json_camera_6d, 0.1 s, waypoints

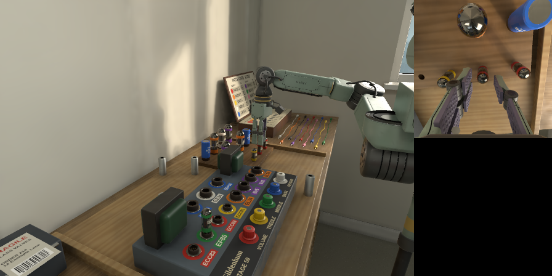R 213 2 1033, 1 95 32, 59 -26 77, 36. Base. Camera 432, -1 -95 -32
{"arm": {"position": [0.213, 0.002, 1.033], "rotation": [-0.810, -0.182, 0.558, 0.587, -0.263, 0.766], "gripper": 0.036}, "base": [0.000, 0.000, 0.000]}

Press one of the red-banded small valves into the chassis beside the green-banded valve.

{"arm": {"position": [0.212, 0.022, 1.040], "rotation": [-0.815, -0.181, 0.550, 0.579, -0.264, 0.771], "gripper": 0.036}, "base": [0.000, -0.001, 0.000]}
